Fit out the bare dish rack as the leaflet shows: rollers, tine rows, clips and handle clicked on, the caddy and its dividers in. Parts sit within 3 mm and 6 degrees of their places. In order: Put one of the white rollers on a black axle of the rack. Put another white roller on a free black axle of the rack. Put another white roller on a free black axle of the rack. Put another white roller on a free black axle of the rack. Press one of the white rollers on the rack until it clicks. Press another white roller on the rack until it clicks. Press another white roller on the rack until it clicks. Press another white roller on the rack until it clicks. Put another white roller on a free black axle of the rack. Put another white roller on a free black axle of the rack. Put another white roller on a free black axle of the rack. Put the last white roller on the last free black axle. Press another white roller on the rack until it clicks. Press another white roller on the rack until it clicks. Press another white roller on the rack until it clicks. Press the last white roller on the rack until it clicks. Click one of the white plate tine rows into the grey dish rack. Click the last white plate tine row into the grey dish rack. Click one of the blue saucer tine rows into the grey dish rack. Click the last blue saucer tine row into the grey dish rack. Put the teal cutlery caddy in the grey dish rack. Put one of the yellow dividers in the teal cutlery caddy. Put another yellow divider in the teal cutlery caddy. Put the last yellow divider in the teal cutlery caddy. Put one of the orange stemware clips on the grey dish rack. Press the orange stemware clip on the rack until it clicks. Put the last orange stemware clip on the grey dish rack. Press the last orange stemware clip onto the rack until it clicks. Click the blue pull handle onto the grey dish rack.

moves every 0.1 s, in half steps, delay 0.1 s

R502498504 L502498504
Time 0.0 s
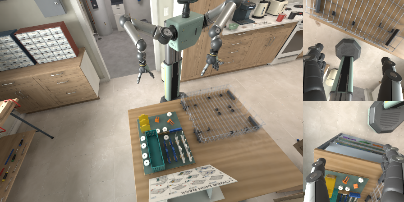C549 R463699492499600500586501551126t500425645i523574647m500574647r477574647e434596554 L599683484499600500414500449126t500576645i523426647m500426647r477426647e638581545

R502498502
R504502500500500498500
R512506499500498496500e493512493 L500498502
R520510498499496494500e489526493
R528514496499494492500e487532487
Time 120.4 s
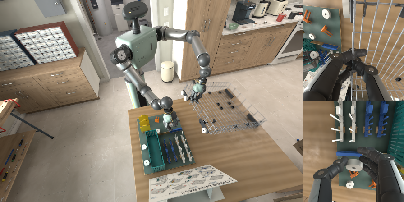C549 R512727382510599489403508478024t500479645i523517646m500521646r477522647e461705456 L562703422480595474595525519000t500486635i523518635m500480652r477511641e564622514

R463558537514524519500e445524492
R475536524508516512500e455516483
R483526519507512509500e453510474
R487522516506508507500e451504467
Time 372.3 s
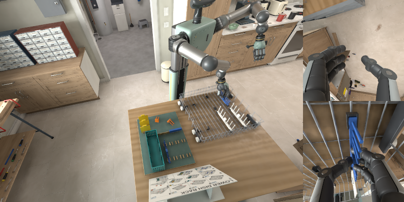C549 R640742462526591467594484531005t500491642i523503646m500514646r477505645e578635441 L707680513516596476512522597036t500527645i523474646m500474646r477474647e710609601

hold
hold
hold
R497498503t500525485i500486492m500484493r500487493
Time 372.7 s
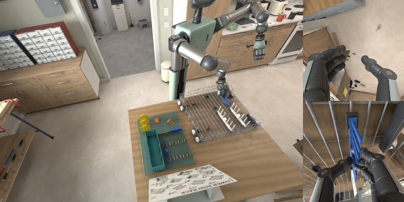C549 R640741462526591467594484531005t500491642i523503646m500514646r477505645e578634441 L707680513516596476512522597036t500527645i523474646m500474646r477474647e710609601

R497502503t500509496i500495498m500494498r500495498
Rt500499500i500501500m500501500r500501500
hold
Rt500500499i500500499m500501500
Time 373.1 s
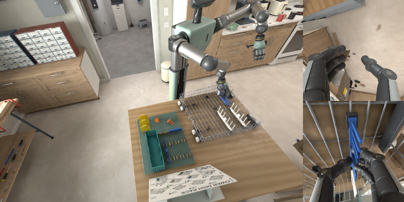C549 R640742462526591467594484531009t500488643i523505647m500515647r477507646e578635441 L707680513516596476512522597036t500527645i523474646m500474646r477474647e710609601

R498496501t500500499i500500499r500500499
R496482501t500498499i500502499m500503499r500502499
R496462501t500492501i500510500m500506500r500510500
R496444501t500489501i500515499m500506500r500514500
R495432503t500491502i500515500r500512501
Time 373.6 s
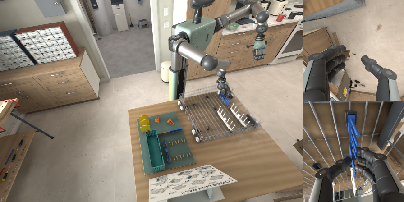C549 R640736462526591467594484531017t500484643i523511646m500519646r477513645e577630440 L707680513516596476512522597036t500527645i523474646m500474646r477474647e710609601

R498422501t500496501i500508500m500501500r500505501e494446500
R498418499t500499501i500502501m500499500e491440502
R498426499e494438507
R498442501e499438512
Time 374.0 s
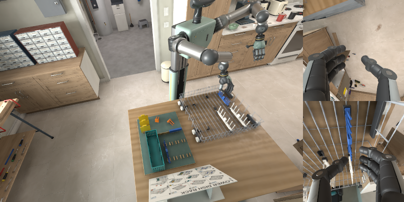C549 R640720462526591468594484531025t500478644i523521646m500521646r477521646e574618441 L707680513516596476512522597036t500527645i523474646m500474646r477474647e710609601

R498468501e501460511
hold
hold
hold
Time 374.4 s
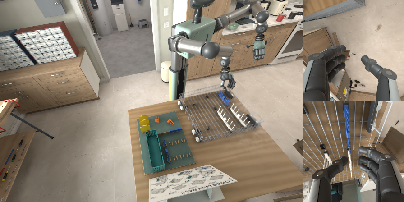C549 R640714462526591468594484531024t500478645i523520647m500520646r477520646e575612442 L707680513516596476512522597036t500527645i523474646m500474646r477474647e710609601

hold
B499499500
B495492497
B488479491
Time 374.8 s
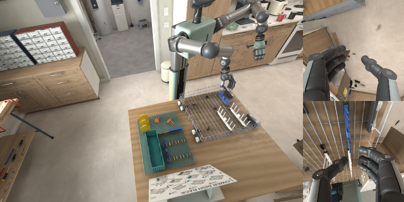C549 R640714462526591468594484531024t500478645i523520647m500520646r477520646e573612442 L707680513516596476512522597036t500527645i523474646m500474646r477474647e709609600

B480466485
B476458482
B476458483
B480465486
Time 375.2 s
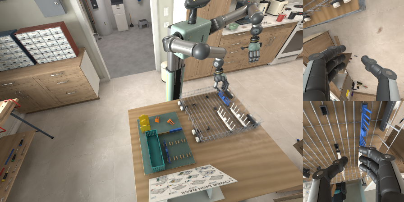C549 R617714457525591466595484526024t500478645i523520647m500520646r477520646e547612440 L686680505515596475516522596036t500527645i523474646m500474646r477474647e692608592

B487479491
B496491496
B499488495
B498473490
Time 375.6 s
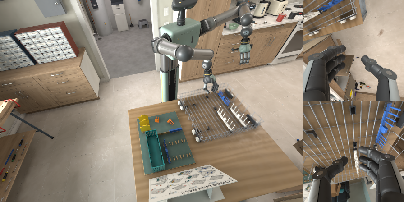C549 R605714456524591466596484524024t500478645i523520647m500520646r477520646e538612440 L675680502515596475518522596036t500527645i523474646m500474646r477474647e684609588

B495459484
B494451481
B494452482
B495462486
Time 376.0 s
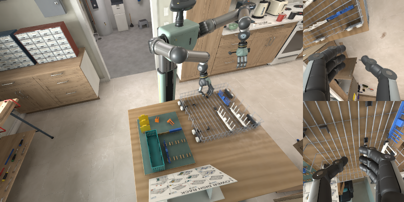C549 R583714445522591465597484519024t500478645i523520647m500520646r477520646e512612432 L655679488514596475523522595036t500527645i523474646m500474646r477474647e667608572

B497479492
hold
hold
hold
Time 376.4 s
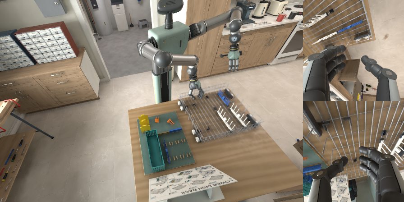C549 R574714442522591464597484518024t500478645i523520647m500520646r477520646e507612431 L647680483513596474525522594036t500527645i523474646m500474646r477474647e663610570

hold
hold
hold
hold
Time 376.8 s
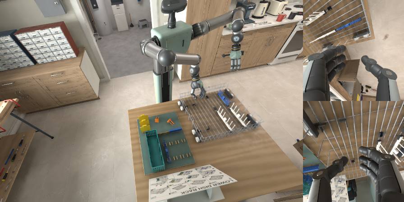C549 R574714442521591464597484517024t500478645i523520647m500520646r477520646e506612431 L647680483513596474525522594036t500527645i523474646m500474646r477474647e663609569

hold
hold
hold
R477500477502500500500
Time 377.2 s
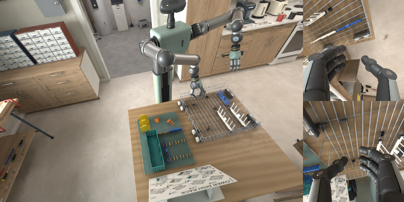C549 R575714442521591464597484518024t500478645i523520647m500520646r477520646e507612431 L648680483513596474525522594036t500527645i523474646m500474646r477474647e663609570

R454502448504500501500
R439506424506498503500
R431508411506498503500e402504475
R427508406506500503500
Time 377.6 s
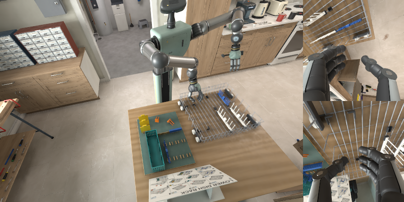C549 R567715432520592466597485518024t500478645i523520647m500520646r477520646e495613427 L647680483513596474525522594036t500527645i523474646m500474646r477474647e663609569

R428506404506500503500
R426506404506498503500
R424506402506498503500e417506500
R424508402506500503500e433502504
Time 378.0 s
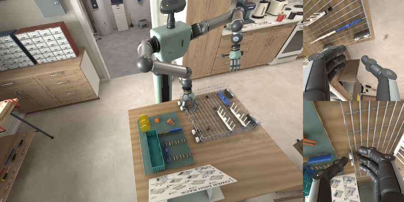C549 R550717408518594471598487518024t500478645i523520647m500520646r477520646e469615424 L648680483513596474525522594036t500527645i523474646m500474646r477474647e663609570

R426508402506500503500
R426508402505498505500
R428506404505498505500
R428506402506500503500e474526501
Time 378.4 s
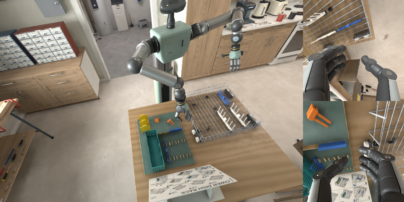C549 R533719386515596476598489518024t500478645i523520647m500520646r477520646e458617425 L647680483513596474525522594036t500527645i523474646m500474646r477474647e663609570

R426506402506500503500
R424508402504498502500
R426506404503498504500
R428506404503500504500
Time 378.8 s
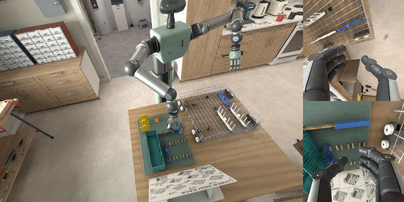C549 R517721364513597480598491519024t500478645i523520647m500520646r477520646e457622424 L647680483513596474525522594036t500527645i523474646m500474646r477474647e663609570

R433506407504500502500
R442506420504500502500
R453502440502500502500e562538490
R474498468500500502500e543530495 Le501498496
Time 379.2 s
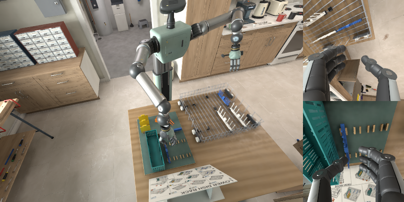C549 R504723345511598484598492519024t500478645i523520647m500520646r477520646e467628422 L647680483513596474525522594036t500527645i523474646m500474646r477474647e663608570

R489500493
hold
hold
hold
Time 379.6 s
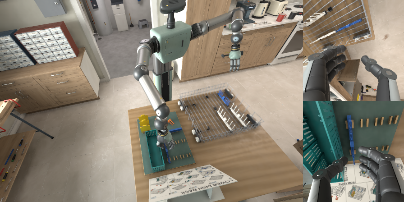C549 R502723343510598484598493519024t500478645i523520647m500520646r477520646e468629422 L647680483513596474525522594036t500527645i523474646m500474646r477474647e663609570

hold
hold
hold
R499498506
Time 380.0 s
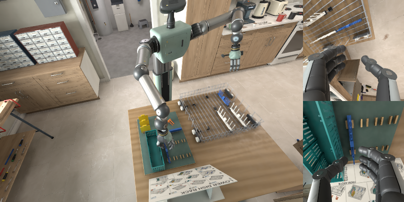C549 R502723343510598484598493519024t500478645i523520647m500520646r477520646e468629422 L647680483513596474525522594036t500527645i523474646m500474646r477474647e663609570

hold
R498498504
hold
R498514504
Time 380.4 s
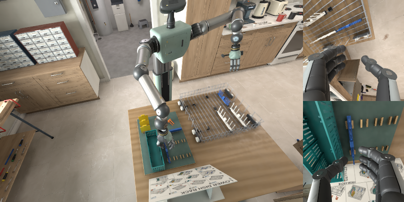C549 R502723343510598484598493519024t500478645i523520647m500520646r477520646e468629422 L647680483513596474525522594036t500527645i523474646m500474646r477474647e663609570

R497538506
R497560506
R499570504
R498572502
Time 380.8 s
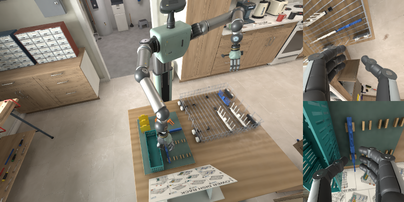C549 R502735343510598484598493519024t500479644i523520647m500520646r477520646e470637422 L647680483513596474525522594036t500527645i523474646m500474646r477474647e663609570

R496560501
R498536502
hold
R499498504t500499501
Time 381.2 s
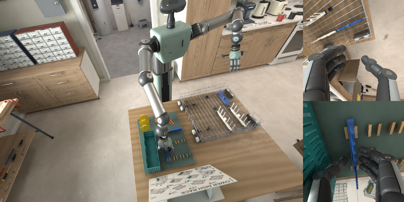C549 R501744343510598484598493519024t500479644i523520647m500520646r477520646e474643423 L647680483513596474525522594036t500527645i523474646m500474646r477474647e663609570

hold
hold
hold
hold
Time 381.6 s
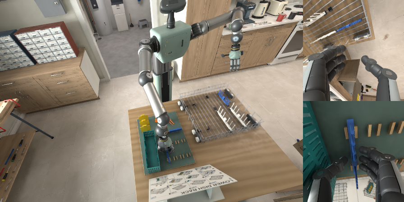C549 R501744343510598484598493518025t500478645i523520647m500520646r477520646e474643423 L647680483513596474525522594036t500527645i523474646m500474646r477474647e663609570

hold
hold
R498494504t500505499i500497500m500497500r500497500
Rt500506499i500495500m500496500r500496500
Ri500495500m500496500r500495500
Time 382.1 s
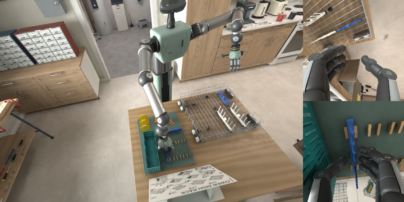C549 R501743343510598484598493519020t500480645i523518647m500518646r477518646e473643423 L647680483513596474525522594036t500527645i523474646m500474646r477474647e663609570

R499500504t500505500i500495500m500496500r500495500
Rt500504500i500495500m500496500r500495500
Rt500504500i500495500m500496500r500495500
Rt500505500i500495500m500496500r500495500
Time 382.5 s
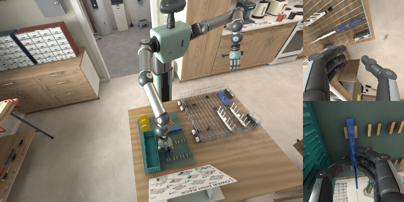C549 R502744343510598484598493519012t500485645i523513647m500514646r477513646e474643423 L647680483513596474525522594036t500527645i523474646m500474646r477474647e663609570

Ri500495500m500495500r500495500
Rt500499500i500495500m500501500r500495500
R498494504i500495500r500495500
R498480504t500509496i500497498m500495498r500497498
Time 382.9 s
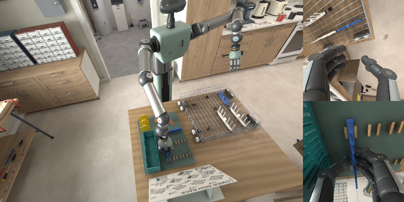C549 R502743343510598484598493519011t500485645i523507647m500514647r477508647e474643423 L647680483513596474525522594036t500527645i523474646m500474646r477474647e663609570

R498460504t500525488i500490495m500486495r500491495
R498434504t500536477i500484491m500479491r500484491
R497414506t500536475i500481490m500477490r500481490
R499398506m500476489r500480490
